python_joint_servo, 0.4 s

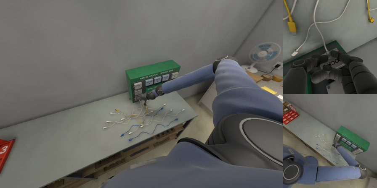R joints 78 57 -121 110 -8 -34 50, 771 -297 102, 63 21 -75, 24 87 44, 0, tips 0 -16 169, 15 9 176, -15 -25 119. Torso joints 930. Base. Head -24 47. Camera 127 -41 926, 62 -27 -73, -40 -92 0
arm.servo_j([1.357, 1.003, -2.115, 1.917, -0.143, -0.593, 0.874])
arm.gripper.move(0.000)
arm.move_thumb(0.000, -0.016, 0.169)
arm.move_index(0.015, 0.009, 0.176)
arm.move_middle(-0.015, -0.025, 0.119)
torso.move(0.930)
base.move(0.000, 0.000, 0.000)
head.move(-0.412, 0.819)

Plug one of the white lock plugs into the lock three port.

arm.servo_j([1.363, 0.991, -2.108, 1.894, -0.172, -0.568, 0.887])
arm.move_thumb(0.000, 0.002, 0.160)
arm.move_index(0.015, -0.011, 0.167)
